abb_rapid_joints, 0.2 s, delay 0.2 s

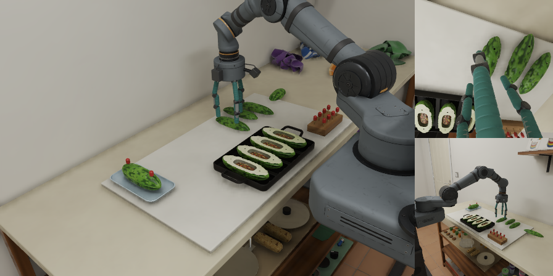R joints 40 -31 56 68 -19 67 -87, 640 -181 60, -1 0 -100, 86 -50 -1, 78. Torso joints 806. Base. Camera -132 727 671, 61 -61 -51, -73 -68 -6
MoveAbsJ [40.3,-30.7,55.8,68.0,-18.7,66.8,-87.4], vmax, fine, tool0;
g_MoveTo 78.3;
Set_torso [806.4];
Set_base [0.0,0.0,0.0];

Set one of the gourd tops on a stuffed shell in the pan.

MoveAbsJ [40.5,-31.0,55.9,68.3,-18.4,65.6,-86.9], vmax, fine, tool0;
Set_base [0.0,0.1,0.0];
